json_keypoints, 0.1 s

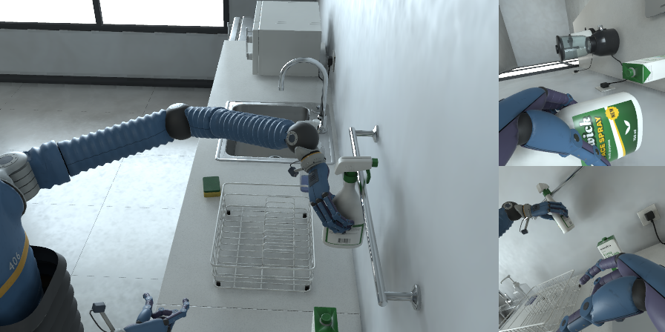R 513 -72 245, 14 97 -20, 99 -13 3, 58, tips 15 -10 141, 15 93 142, 7 34 80, -9 32 70. L 962 80 406, 73 -23 -64, 29 96 0, 58, tips 15 -4 146, 23 -78 143, 6 -75 143, -10 -74 138. Camera 782 -985 1309, -5 82 -58, 100 6 0
{"right": {"points": [497.0, -188.2, 268.7, 474.6, -66.6, 243.5, 552.2, -77.1, 245.7], "thumb": [15.3, -9.8, 140.9], "index": [15.2, 92.8, 142.0], "middle": [6.6, 34.3, 80.3], "ring": [-8.6, 31.5, 70.4]}, "left": {"points": [874.0, 107.7, 483.0, 973.6, 117.2, 406.3, 950.7, 43.1, 406.6], "thumb": [14.6, -4.0, 145.7], "index": [23.3, -77.8, 143.2], "middle": [6.0, -75.4, 143.1], "ring": [-10.0, -73.6, 138.2]}}

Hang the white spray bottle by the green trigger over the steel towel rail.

{"right": {"points": [497.3, -188.1, 268.9, 475.1, -66.6, 243.5, 552.2, -76.9, 245.7], "thumb": [15.2, -9.7, 140.9], "middle": [6.7, 34.3, 79.8], "ring": [-8.6, 31.3, 69.8]}, "left": {"points": [874.6, 107.7, 475.1, 971.9, 110.1, 398.2, 953.4, 50.2, 398.5], "thumb": [13.3, -36.2, 146.5], "index": [21.3, -53.8, 137.1], "middle": [5.6, -63.0, 139.0], "ring": [-9.9, -65.5, 136.1]}}
